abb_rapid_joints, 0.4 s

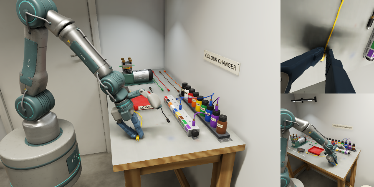R joints 13 12 128 14 19 66, 510 -89 17, 37 0 -93, 93 -2 37, 11. Torso joints 36. Base. Camera 577 -801 506, -7 92 -39, 100 6 -4
MoveAbsJ [12.7,12.2,127.8,13.6,19.0,66.2], vmax, fine, tool0;
g_MoveTo 11.1;
Set_torso [36.1];
Set_base [0.0,0.0,0.0];

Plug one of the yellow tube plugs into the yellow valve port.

MoveAbsJ [12.8,13.4,128.5,16.4,17.0,63.4], vmax, fine, tool0;
g_MoveTo 0.0;
Set_base [0.0,-0.1,0.0];
